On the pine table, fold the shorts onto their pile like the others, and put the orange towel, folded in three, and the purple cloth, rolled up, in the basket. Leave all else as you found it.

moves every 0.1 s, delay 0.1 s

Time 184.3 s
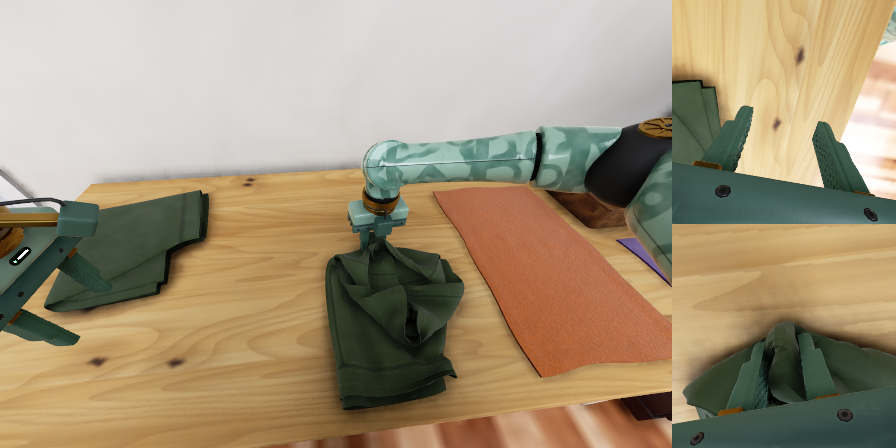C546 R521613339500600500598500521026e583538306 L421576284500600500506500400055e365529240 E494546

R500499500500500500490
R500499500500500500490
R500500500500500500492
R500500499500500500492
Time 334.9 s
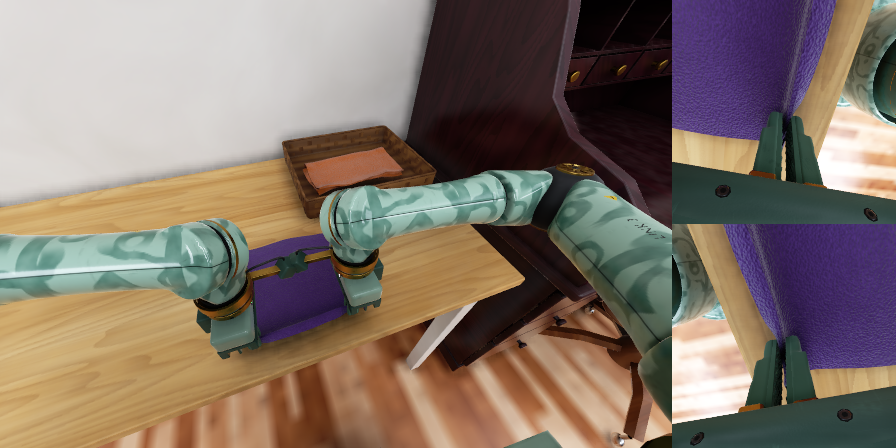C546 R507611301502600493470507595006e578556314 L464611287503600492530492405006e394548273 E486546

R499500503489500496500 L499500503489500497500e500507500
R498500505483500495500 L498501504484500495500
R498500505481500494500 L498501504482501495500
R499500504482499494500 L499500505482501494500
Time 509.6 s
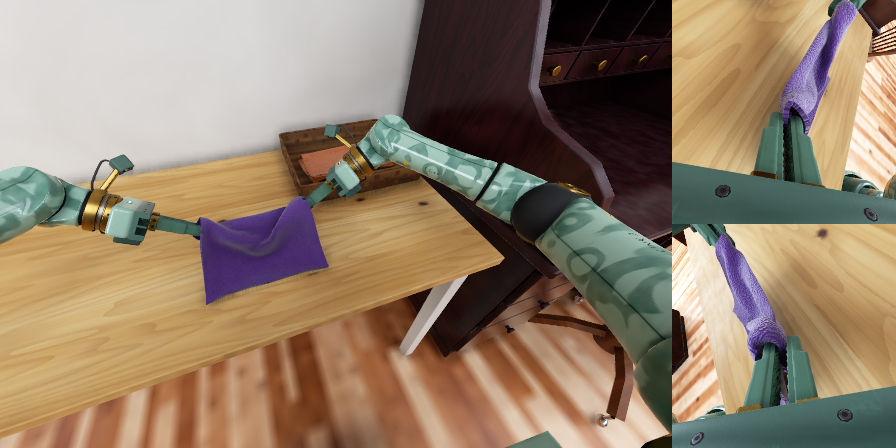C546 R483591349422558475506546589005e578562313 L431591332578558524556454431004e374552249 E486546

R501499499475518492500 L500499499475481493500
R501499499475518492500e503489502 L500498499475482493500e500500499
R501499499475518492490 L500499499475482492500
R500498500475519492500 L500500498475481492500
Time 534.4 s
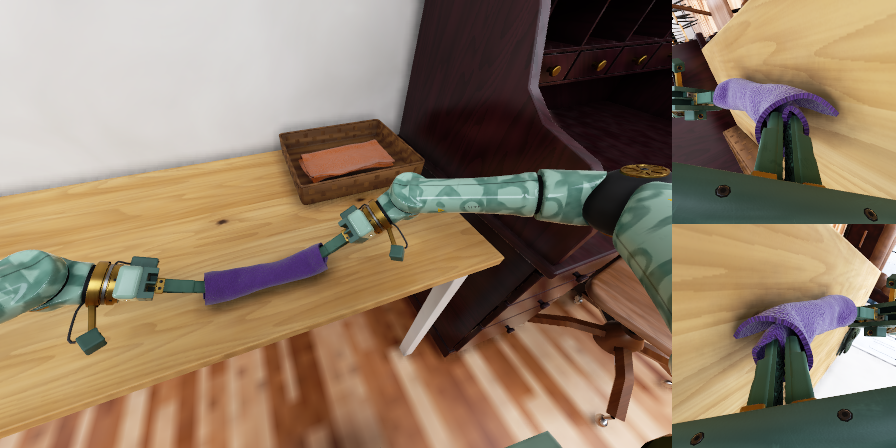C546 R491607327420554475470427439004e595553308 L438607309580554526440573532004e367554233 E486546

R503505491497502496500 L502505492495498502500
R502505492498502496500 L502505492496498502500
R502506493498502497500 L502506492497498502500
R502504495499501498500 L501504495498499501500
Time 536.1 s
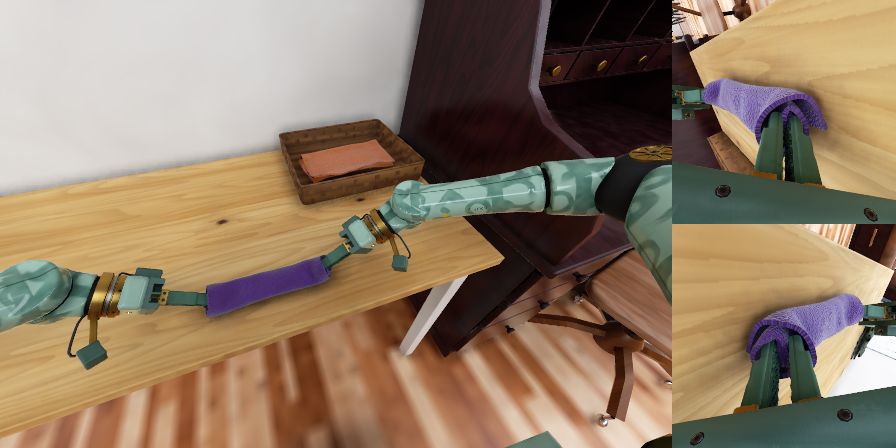C546 R493610323422558475463426443011e596547309 L439610305578558525437574525004e367547234 E486546

R511499503
R511499503501499500500
R511499503502499501500
R513497504503498501500
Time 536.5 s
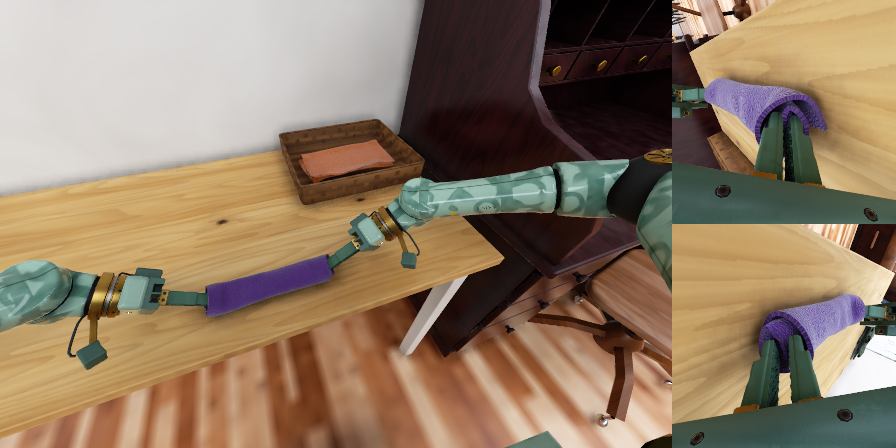C546 R498610324423558476464428441011e599547307 L439610305578558525437574525004e367547234 E486546

R516495505505496500500
R518494506506496499500e509492495
R517494505506496499500e508492495
R510496502
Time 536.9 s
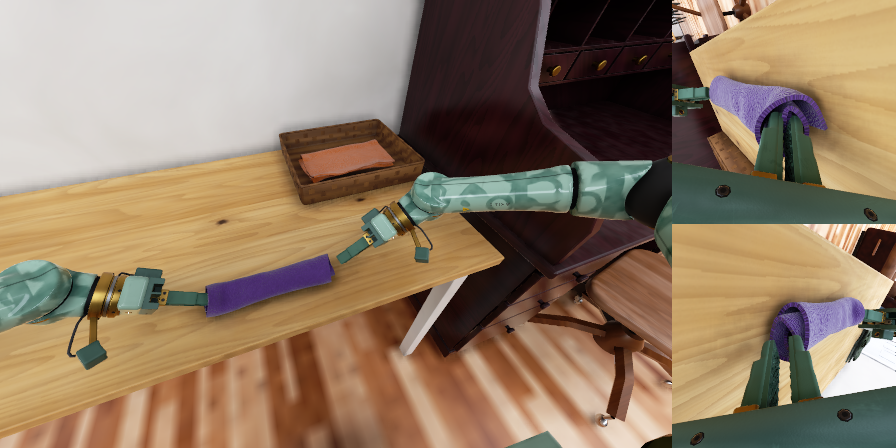C546 R504609327423560476467432435011e603546305 L439610305578558525437574525004e367547234 E486546

R504498501
hold
hold
R500496499510490500504
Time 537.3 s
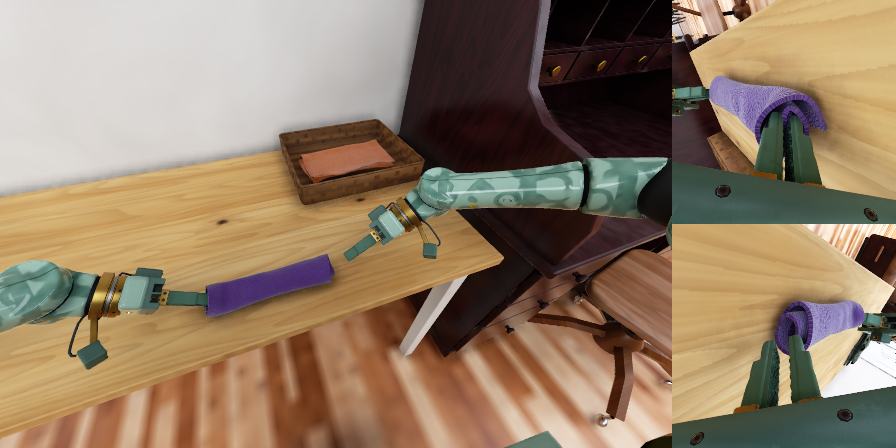C546 R507608327424561476468434432011e604545304 L439610305578558525437574525004e367547234 E486546

R501492498520481499507
R501489498525477498500
R501489499525477498504
R501489499525477498500
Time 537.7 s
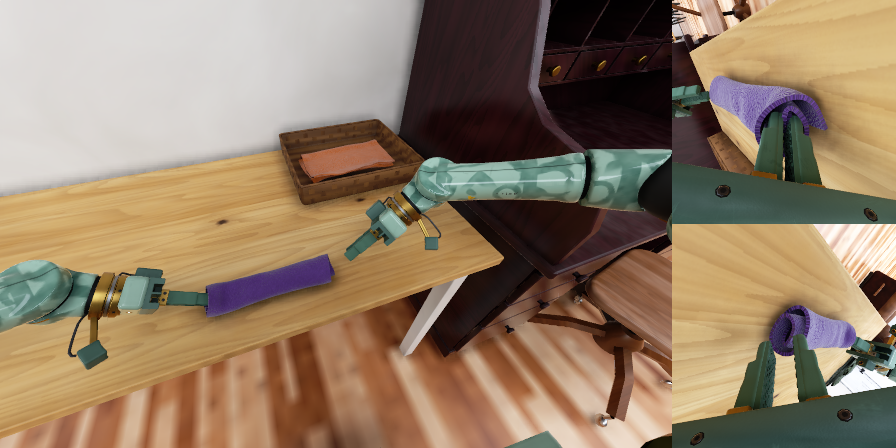C546 R507605327431568475484452414018e603543305 L439610305578558525437574525004e367547234 E486546

R501490500525477498503
R501490500524477498500
R500490500524477498503e496487502
R499492499521475498500
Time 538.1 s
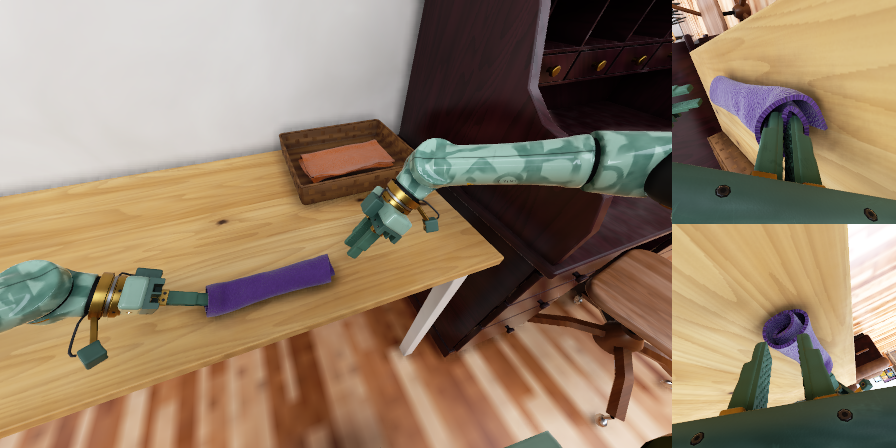C546 R508601328441578479516486402025e602539305 L439610305578558525437574525004e367547234 E486546

R498495498518472497503
R497496497516471496500
R496496497516471496503
R496496497516470497500
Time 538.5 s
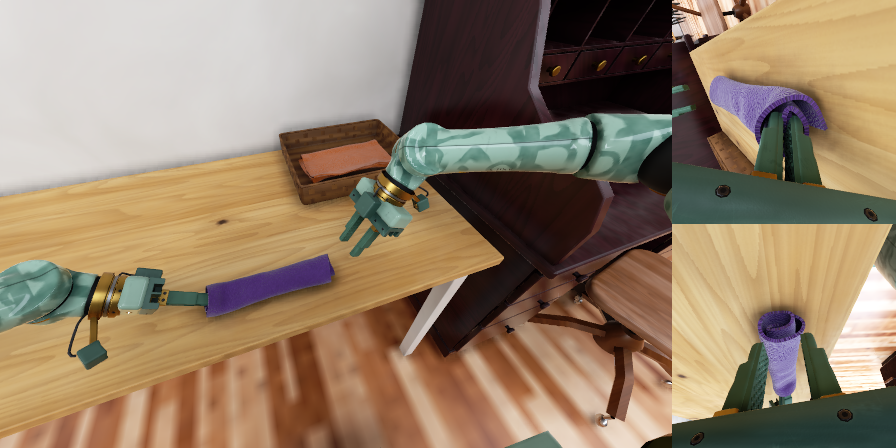C546 R507598327453586481553510416031e598535308 L439610305578558525437574525004e367547234 E486546

R497497498516471497503
R497497498516471496500
R497496498517471496503
R497496499517471497500
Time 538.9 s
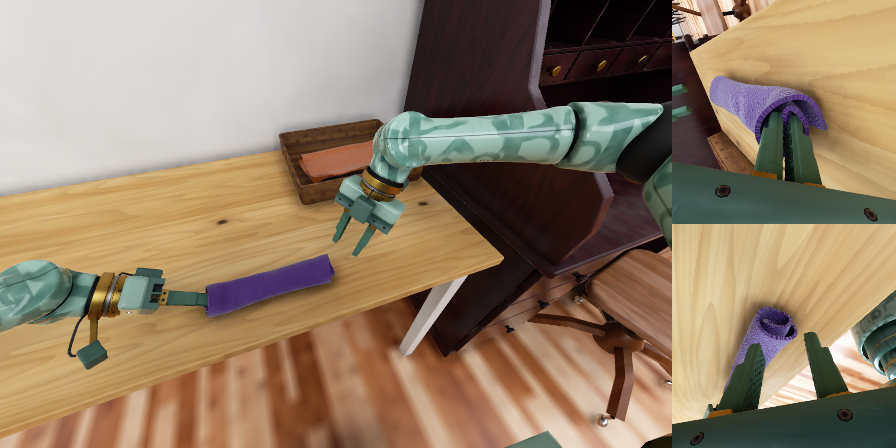C546 R505597326465592484584522450037e592533311 L439610305578558525437574525004e367547234 E486546

R496496499516471497504
R494498498512470497500
R492500496509468497504
R492501496507468497500
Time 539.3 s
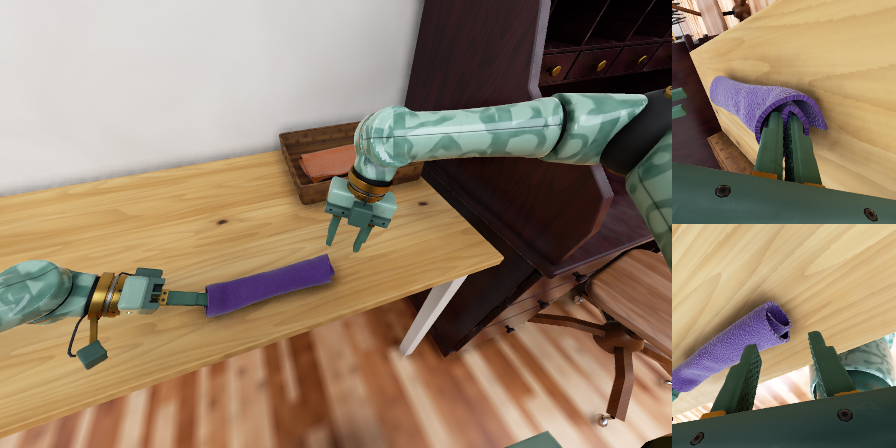C546 R503596326475597491597524496044e587532313 L439610305578558525437574525004e367547234 E486546

R492501496507468496504
R491501496507468496500
R491501496507468497504
R491501497507469497500
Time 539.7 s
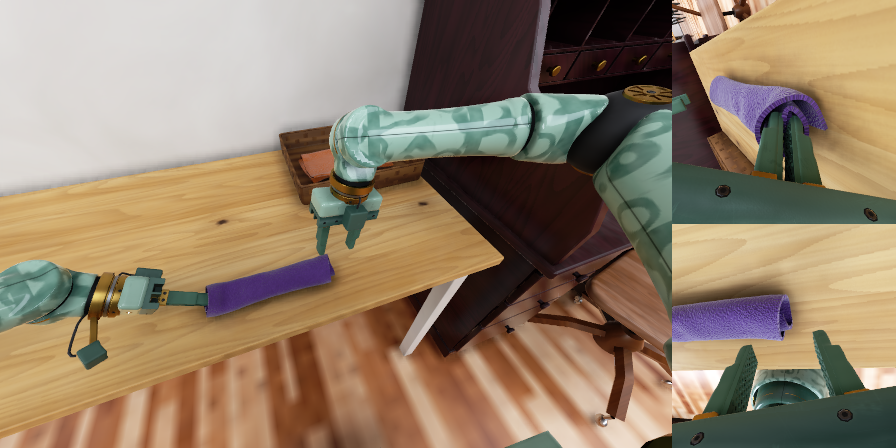C546 R500596325485599492589517543052e579533315 L439610305578558525437574525004e367547234 E486546

R492501497507469497504
R491500497507468497500
R491501497507468497506
R488504496505467498500
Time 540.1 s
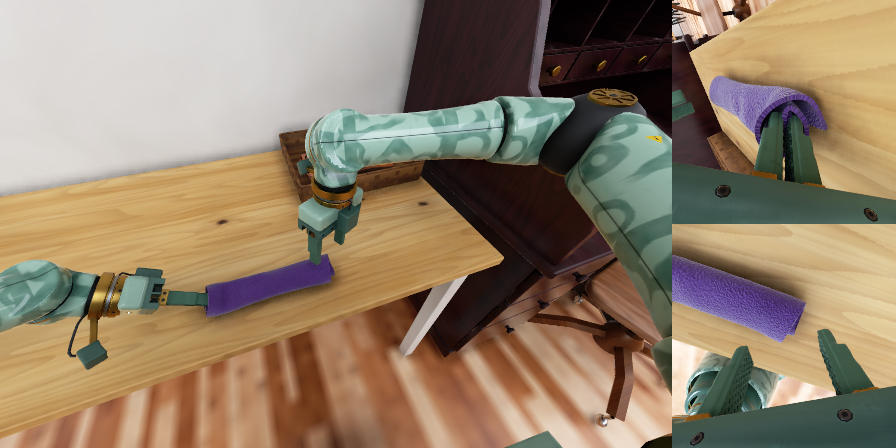C546 R496597324493600496560508580060e572535317 L439610305578558525437574525004e367547234 E486546

R485507494503466498506
R484509494502465498500
R484510493502464499506
R484509494502465499500
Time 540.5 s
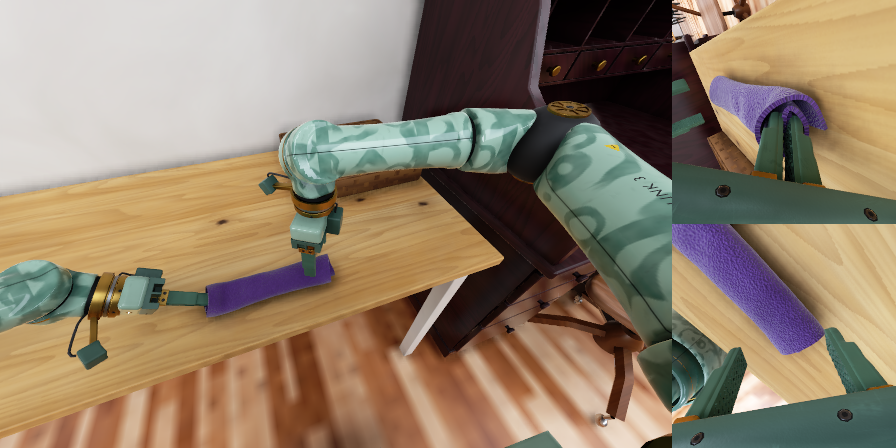C546 R490600322498600498514502599072e564539318 L439610305578558525437574525004e367547234 E486546

R485509494502468499500
R490505496501479499500
R496501499501492500500
hold
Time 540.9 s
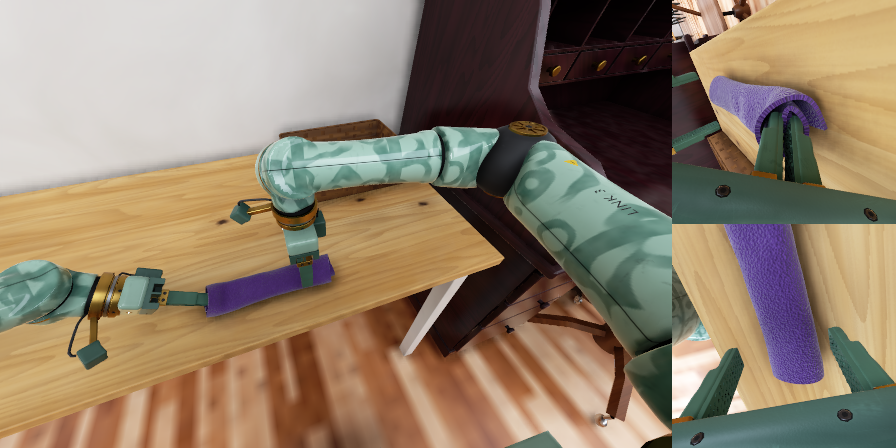C546 R484603319500600499471501596078e557544318 L439610305578558525437574525004e367547234 E486546

hold
R500508500500501500497
R500517501500501500496
R500521502
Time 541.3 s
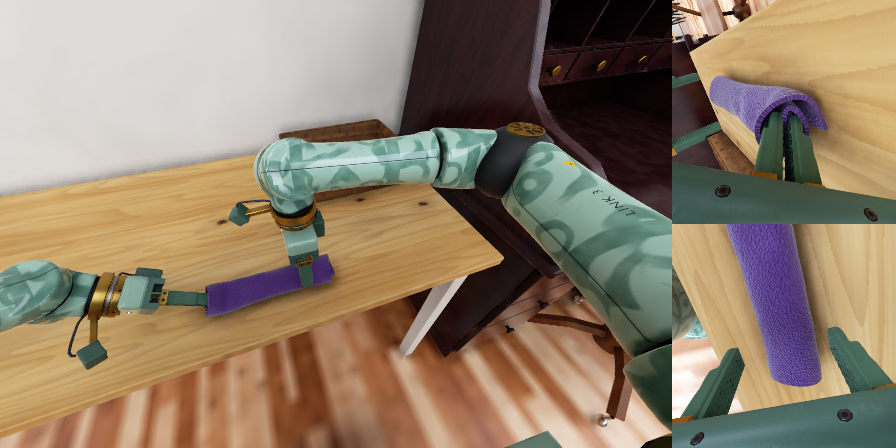C546 R484604320500600500470500595075e556545318 L439610305578558525437574525004e367547234 E486546

R500519502
R500516501
R500513500500500500497
R500511500
